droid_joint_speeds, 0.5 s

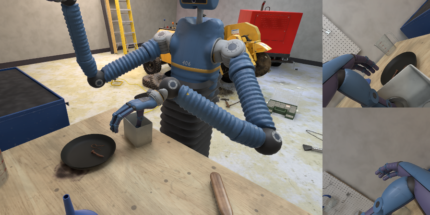R joints 61 23 1 109 43 -73 99, 778 -282 566, 51 85 13, 86 -50 -6, 116, tips 15 -27 139, 23 111 142, 6 111 142, -11 111 137. L joints 46 40 -41 122 21 -69 43, 744 141 84, 48 -13 -87, -84 22 -50, 92, tips 15 10 144, 23 -97 143, 6 -99 142, -11 -99 138. Torso joints 429. Camera 1169 625 512, -71 -54 -46, -62 79 3

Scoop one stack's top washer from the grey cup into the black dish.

[0.00, 0.00, 0.00, 0.00, 0.00, 0.00, 0.00, 0.00, 0.000, 0.000, 0.000, 0.000, 0.000, 0.000, 0.000, 0.000, 0.000, 0.000, 0.000, 0.000, -0.02, 0.02, 0.01, 0.03, -0.01, 0.00, 0.01, 0.21, 0.000, -0.006, 0.001, -0.001, 0.017, 0.000, 0.000, 0.011, 0.000, 0.000, 0.022, 0.000, 0.000]
